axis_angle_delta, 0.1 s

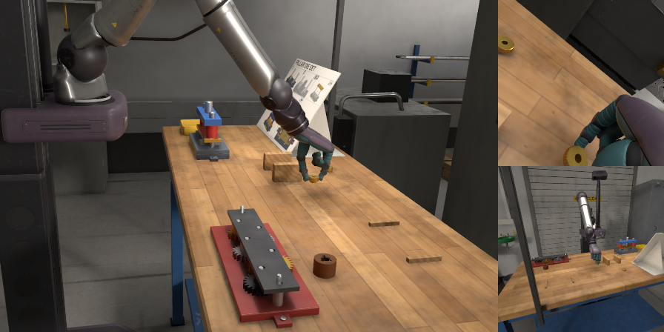R 613 -154 48, 0 0 -100, 100 -1 0, 11, tips 15 28 124, 15 65 125, 6 44 64, -9 41 57, -22 41 52. Base. Camera 181 -1253 447, 22 92 -31, 97 -22 4

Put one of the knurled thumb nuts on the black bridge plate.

position: -1.1 -2.2 5.5; rotation: 0.47 0.88 -0.06 0.1; gripper: 0.0; thumb: 0.1 1.4 -0.4; index: 0.2 -1.3 -0.4; middle: 0.0 0.1 -0.1; ring: -0.1 0.1 -0.1; little: 0.0 0.0 0.0
base: 0.0 0.0 0.0
